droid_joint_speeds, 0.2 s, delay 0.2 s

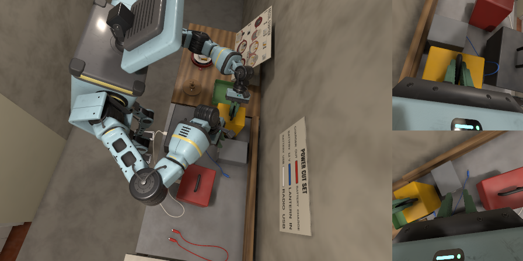R joints 138 53 -103 119 -102 85 83, 518 -264 1075, 45 -14 -88, -30 -95 -1, 26. L joints 98 7 -63 62 -88 76 -47, 592 -75 992, -5 -64 -77, -100 8 0, 12. Torso joints 434. Base. Camera 337 -572 1912, 8 38 -92, 99 7 11

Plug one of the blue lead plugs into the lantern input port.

[0.00, 0.00, 0.00, 0.00, 0.00, 0.00, 0.00, 0.76, 0.00, 0.00, 0.00, 0.00, 0.00, 0.00, 0.00, 1.00, 0.000, 0.000, 0.000, 0.00]
